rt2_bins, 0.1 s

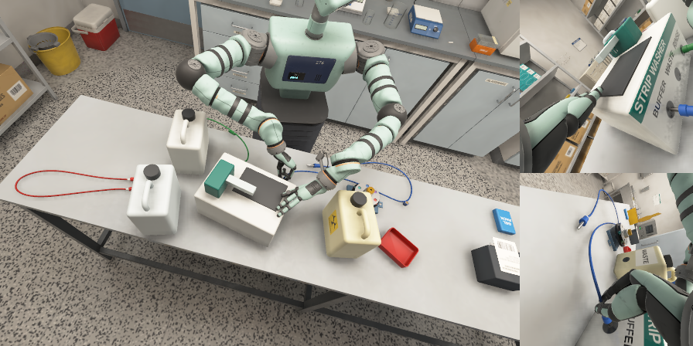R 515 -107 53, 40 -16 -90, 37 93 0, 0, tips 14 35 104, 15 50 105, 5 37 56. L 637 -80 101, 11 -18 -98, -53 82 -21, 26, tips 47 -87 62, 22 -121 80, 4 -130 85. Base. Camera 987 -288 853, -52 11 -85, 3 99 11

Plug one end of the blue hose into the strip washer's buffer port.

0 129 128 128 128 128 137 255 128 129 128 128 128 128 128 128 128 128 128 127 128 128 128 221 128 128 128 128 128 128 128 128 128 128 128 128
